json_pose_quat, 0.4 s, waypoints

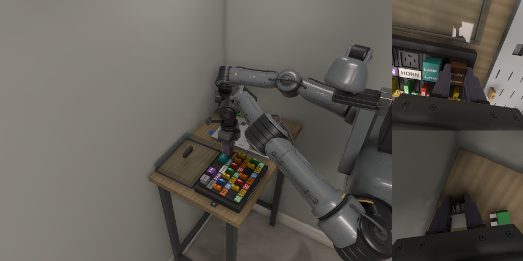R 711 -437 20, 18 -22 -96, -88 -46 -6, 27. L 534 -109 70, 0 0 -100, -10 -99 0, 27. Base. Camera 170 738 948, 40 -66 -64, -88 -47 -7
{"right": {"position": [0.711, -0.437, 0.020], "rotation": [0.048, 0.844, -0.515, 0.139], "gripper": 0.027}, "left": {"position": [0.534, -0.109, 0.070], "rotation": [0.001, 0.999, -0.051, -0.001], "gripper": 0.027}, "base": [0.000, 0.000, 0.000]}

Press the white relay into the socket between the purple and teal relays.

{"right": {"rotation": [0.048, 0.845, -0.515, 0.138], "gripper": 0.023}, "left": {"rotation": [0.000, 0.999, -0.052, 0.000], "gripper": 0.042}}
